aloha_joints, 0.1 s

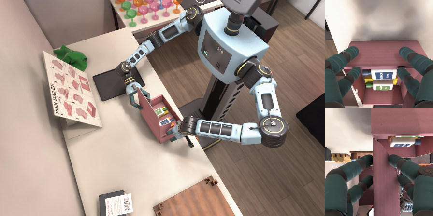R joints 44 28 -42 79 -79 71 23, 524 -24 939, -3 87 -50, -100 -4 0, 19, tips 18 -14 132, 19 21 131, -19 39 131, -19 -15 132. L joints 109 58 -125 112 -75 56 43, 437 191 905, 1 -30 -95, 100 -1 1, 57, tips 19 37 131, 19 -37 131, -19 -37 131, -19 37 131. Torso joints 700. Base. Camera 723 494 1886, -26 -42 -87, -86 50 2
[1.900, 1.018, -2.189, 1.952, -1.302, 0.969, 0.757, 0.51, 0.019, 0.037, 0.131, 0.019, -0.037, 0.131, -0.019, -0.037, 0.131, -0.019, 0.037, 0.131, 0.762, 0.495, -0.741, 1.387, -1.383, 1.239, 0.402, 0.17, 0.018, -0.014, 0.132, 0.019, 0.021, 0.131, -0.019, 0.039, 0.131, -0.019, -0.015, 0.132, 0.700, 0.000, 0.000, 0.000]

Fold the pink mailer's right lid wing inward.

[1.889, 1.008, -2.195, 1.944, -1.305, 0.965, 0.762, 0.51, 0.019, 0.038, 0.131, 0.019, -0.037, 0.131, -0.019, -0.037, 0.131, -0.019, 0.033, 0.132, 0.773, 0.478, -0.748, 1.373, -1.389, 1.234, 0.406, 0.19, 0.018, -0.015, 0.131, 0.019, 0.022, 0.131, -0.019, 0.039, 0.132, -0.019, -0.009, 0.132, 0.699, 0.000, 0.000, 0.000]
